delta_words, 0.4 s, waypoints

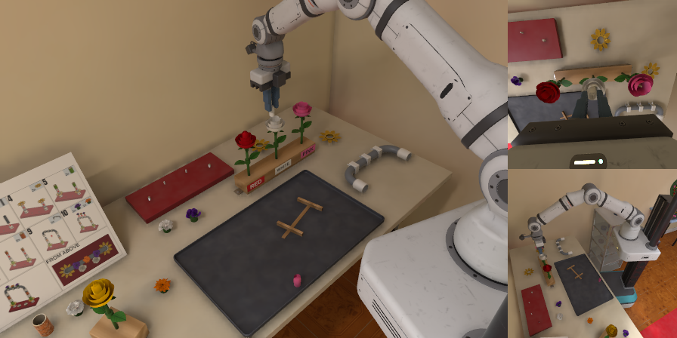R 16 601 1019, 0 100 1, 75 0 66, 17. Base. Camera 1553, -4 63 77, 100 6 0

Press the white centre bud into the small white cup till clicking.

R right 1 down 1 away 2 tipaway 0 close 3 B500500500
